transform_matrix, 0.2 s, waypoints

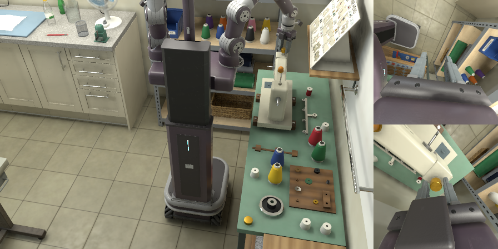R 286 -456 312, 0 0 -100, 60 80 0, 37. L 296 249 425, 14 4 -99, 97 21 14, 44. Base. Camera -1598 -351 1418, 72 18 -67, 21 -98 -4
right matrix: -0.801 0.599 -0.001 0.286 0.599 0.801 0.004 -0.456 0.003 0.003 -1.000 0.312; gripper: 0.037
left matrix: -0.216 0.967 0.136 0.296 0.976 0.213 0.039 0.249 0.009 0.141 -0.990 0.425; gripper: 0.044
base: 0.000 0.000 0.000

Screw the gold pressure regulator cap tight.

right matrix: -0.935 0.355 -0.002 0.286 0.355 0.935 0.005 -0.457 0.004 0.003 -1.000 0.312
left matrix: -0.216 0.967 0.137 0.296 0.976 0.213 0.039 0.249 0.008 0.142 -0.990 0.425
